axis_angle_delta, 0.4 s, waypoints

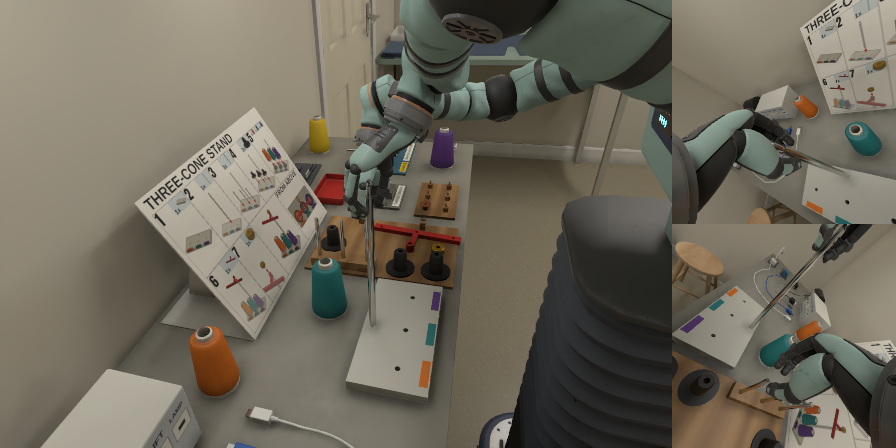R 506 -51 146, 0 1 -100, 24 97 1, 20, tips 12 23 104, 20 55 105, 6 56 105. L 457 108 261, 0 0 -100, -66 -75 0, 17, tips 13 -25 105, 20 -54 105, 5 -54 105. Base. Camera 325 627 587, 28 -78 -55, -95 -29 -7

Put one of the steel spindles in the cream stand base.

right gripper: 2.0; thumb: 0.0 0.0 0.0; index: 0.0 0.0 0.0; middle: 0.0 0.0 0.0
left position: 0.0 -0.1 0.0; gripper: 0.7; thumb: 0.0 -0.6 0.0; index: 0.0 0.5 0.0; middle: 0.0 0.4 0.0
base: 0.0 0.0 0.0
